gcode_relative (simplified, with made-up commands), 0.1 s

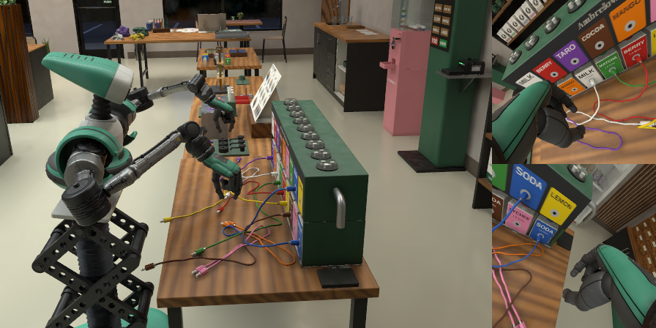R 471 -329 263, 1 0 -100, 98 -18 1, 13, tips 15 27 125, 15 67 125, 6 43 74, -10 40 66, -21 39 59. L 469 331 262, 1 -1 -100, -98 -17 -1, 13, tips 15 -27 124, 15 -67 125, 7 -43 74, -10 -41 66, -21 -39 60. Base. Camera 463 -1680 875, 4 93 -36, 100 -5 -2

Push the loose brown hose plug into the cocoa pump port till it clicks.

T1 G91 G1 X0.0 Y0.0 Z0.0 A0.0 B0.0 C0.0 S12.9
M100 (base) 0.7 -11.1 0.1
